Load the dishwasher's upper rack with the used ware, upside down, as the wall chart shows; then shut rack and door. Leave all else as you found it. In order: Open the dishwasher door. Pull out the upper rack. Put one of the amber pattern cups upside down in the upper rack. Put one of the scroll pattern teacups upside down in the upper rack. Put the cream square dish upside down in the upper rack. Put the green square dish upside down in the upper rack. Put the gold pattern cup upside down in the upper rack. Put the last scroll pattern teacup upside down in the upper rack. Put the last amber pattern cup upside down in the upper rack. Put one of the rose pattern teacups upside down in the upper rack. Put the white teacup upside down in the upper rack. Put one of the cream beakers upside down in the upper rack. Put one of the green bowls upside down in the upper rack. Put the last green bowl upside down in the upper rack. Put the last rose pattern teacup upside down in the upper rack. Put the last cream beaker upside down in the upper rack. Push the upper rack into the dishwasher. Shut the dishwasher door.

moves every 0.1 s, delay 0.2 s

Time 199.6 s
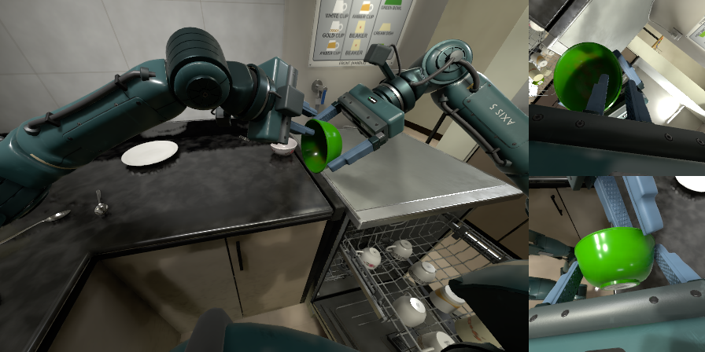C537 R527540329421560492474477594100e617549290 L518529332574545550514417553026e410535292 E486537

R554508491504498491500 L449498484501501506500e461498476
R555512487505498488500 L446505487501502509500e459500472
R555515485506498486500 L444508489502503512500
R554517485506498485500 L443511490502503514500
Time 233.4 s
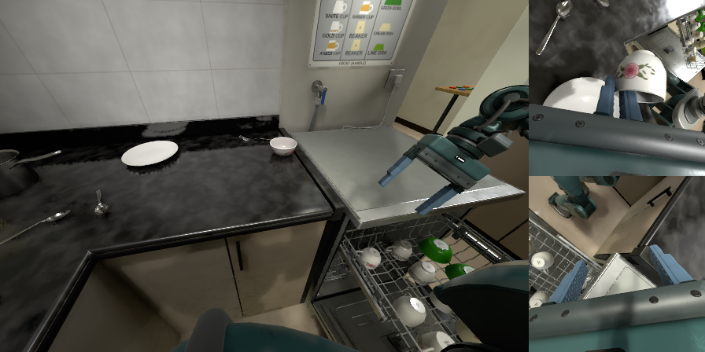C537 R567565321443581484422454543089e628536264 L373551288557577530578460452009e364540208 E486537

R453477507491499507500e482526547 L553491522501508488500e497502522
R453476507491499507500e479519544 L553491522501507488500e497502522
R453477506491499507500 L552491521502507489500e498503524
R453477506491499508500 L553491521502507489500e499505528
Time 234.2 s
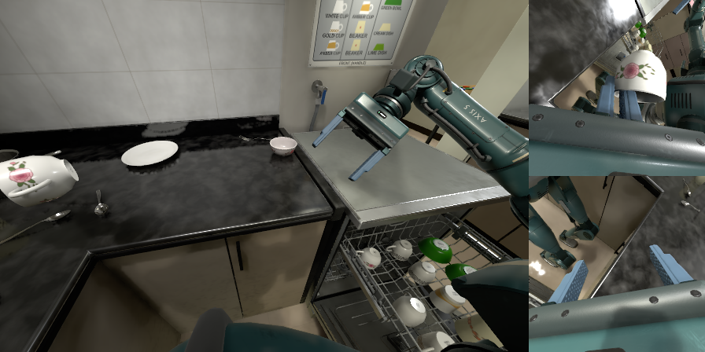C537 R527545326429560462430451553089e608551301 L419544306583554516551441437009e364543230 E486537

R453478505491500508500 L552493520502507489500
R452479504491500507500 L552493520502507489500
R452480503491499507500 L552494519501506490500e515507540
R453482501492499506500 L552496519501505491500
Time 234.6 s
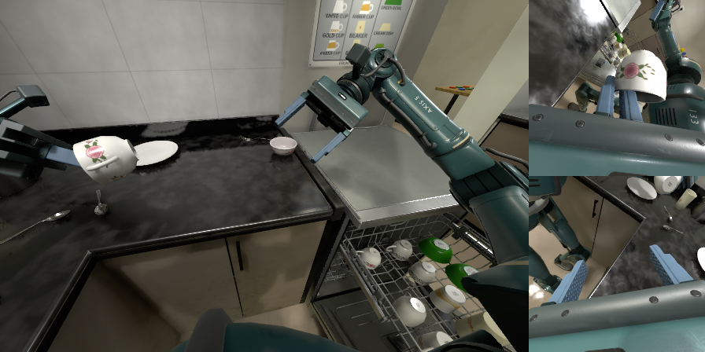C537 R507535328424547454435452558089e593552313 L441540314591540507534436431009e368547247 E486537

R455485499494500505500 L550496517501505493500
R462490497497500504500 L542499513501503495500
R472497496498500502500 L531501510
R485499496 L517501505500500499500
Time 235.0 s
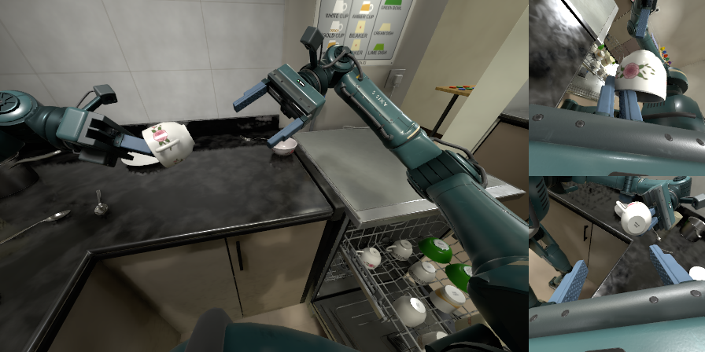C537 R488528329422535448437453562089e579551320 L463539322596529499520433428009e376550262 E486537

hold
hold
hold
L500500500
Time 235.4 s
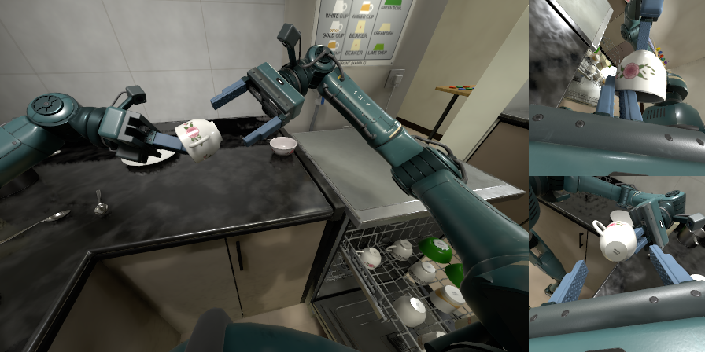C537 R482527327422534448438453563089e577551321 L469539323596528499519433428009e378551265 E486537

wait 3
L501500500
hold
L500500500
hold
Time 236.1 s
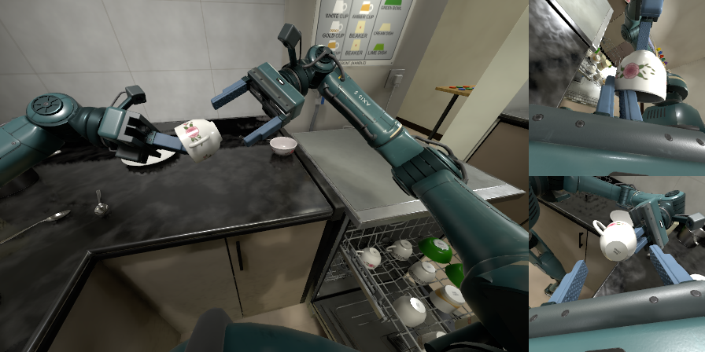C537 R482527327422534448438453563089e577551321 L469539324596528499519433428009e378551265 E486537

R494502497499500500500
R485506492496500501500
R477510487494500501500
R474510484494500501500
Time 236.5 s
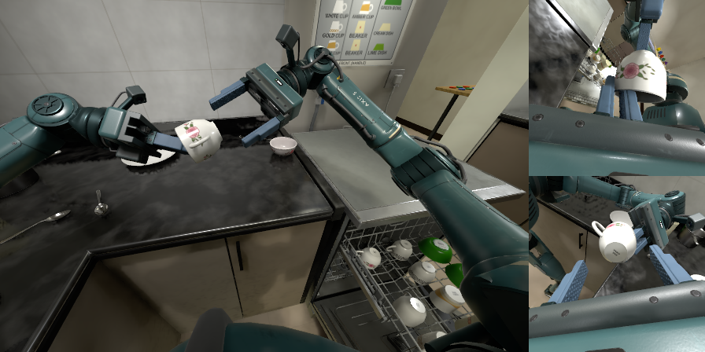C537 R479528326421532447438454564089e576552321 L469539324596528499519433428009e378551265 E486537

R476508484496500501500
R482506487
R489504492
R495502497
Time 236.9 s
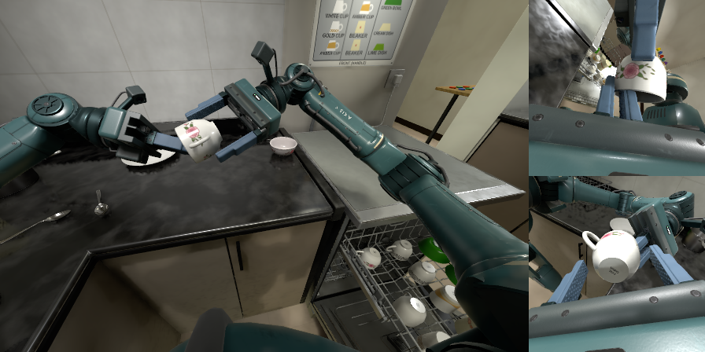C537 R470532320421528445439458567089e572556322 L469539324596528499519433428009e378551265 E486537

hold
hold
R501500500500500500494
hold
hold
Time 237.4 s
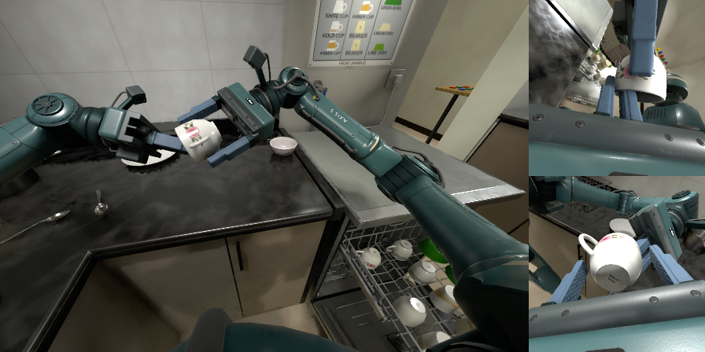C537 R468533319421528445439458567089e571556322 L469539324596528499519433428009e378551265 E486537

R500500500500500500494
hold
R500500500500500500494
hold
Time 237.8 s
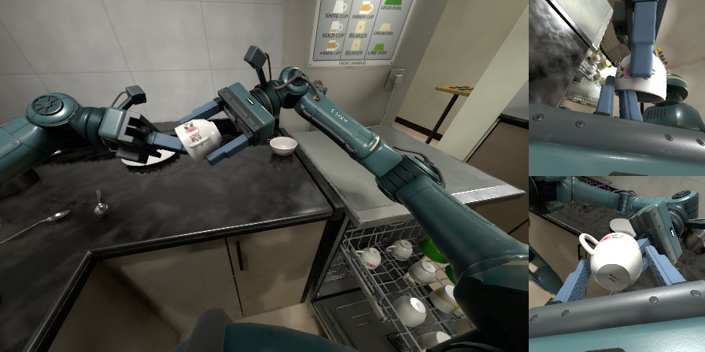C537 R468533319421528445439458567077e571556322 L469539324596528499519433428009e378551265 E486537

R500500500500500500494
hold
R500500500500500500494
hold
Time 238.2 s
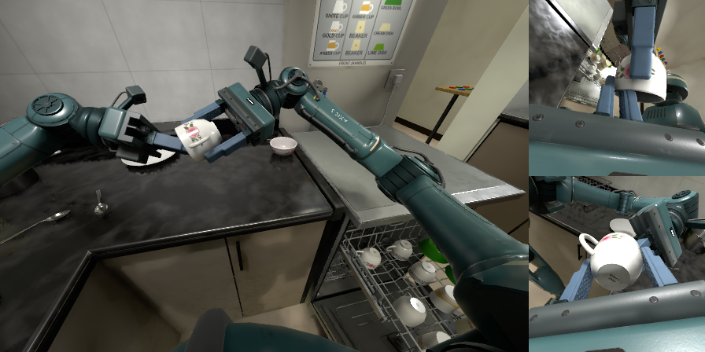C537 R468533319421528445439458567067e571556322 L469539324596528499519433428009e378551265 E486537

hold
hold
hold
L500500500500500500520
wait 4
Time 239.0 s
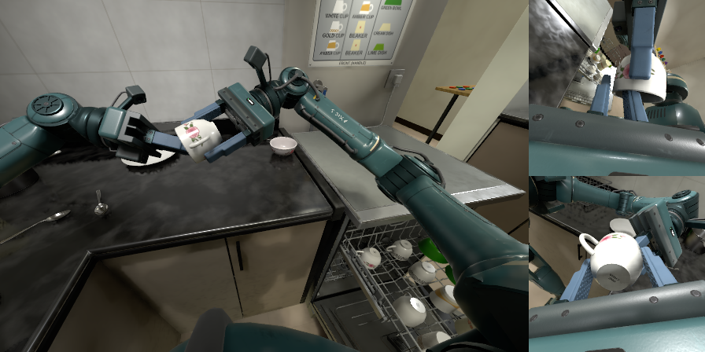C537 R468533319421528445439458567067e571556322 L469539324596528499519433428027e378551265 E486537

hold
R506497504 L494498500e497497496
R515494510 L482495500e494495492
R529494512499501499500 L468493500500499501540e490493486
R543496508499503497500 L457493499499496502540
